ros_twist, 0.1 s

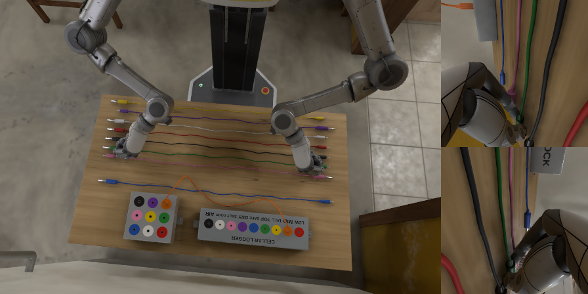R 533 -376 12, 2 -82 -57, 100 3 0, 5, tips 16 36 134, 17 67 135, 6 47 80, -11 43 71. L 528 338 12, 0 82 -57, -100 0 0, 1, tips 16 -38 134, 17 -63 134, 7 -47 80, -11 -43 70. Base. Camera 829 27 1045, -31 -4 -95, -10 99 -1

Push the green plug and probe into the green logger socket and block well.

right_twist: {linear: {x: 0.000, y: 0.000, z: 0.000}, angular: {x: 0.00, y: 0.00, z: 0.00}}
right_gripper: {position: 0.007}
right_thumb: {thumb_x: 0.006, thumb_y: 0.018, thumb_z: 0.000}
right_index: {index_x: 0.004, index_y: -0.012, index_z: 0.003}
right_middle: {middle_x: 0.000, middle_y: 0.000, middle_z: 0.000}
right_ring: {ring_x: 0.000, ring_y: 0.000, ring_z: 0.000}
left_twist: {linear: {x: 0.000, y: 0.000, z: 0.000}, angular: {x: 0.00, y: 0.00, z: 0.00}}
left_gripper: {position: 0.000}
left_thumb: {thumb_x: 0.000, thumb_y: 0.009, thumb_z: 0.006}
left_index: {index_x: 0.000, index_y: -0.015, index_z: 0.010}
left_middle: {middle_x: 0.000, middle_y: 0.000, middle_z: 0.000}
left_ring: {ring_x: 0.000, ring_y: 0.000, ring_z: 0.000}
cmd_vel: {linear: {x: 0.000, y: 0.000}, angular: {z: 0.00}}
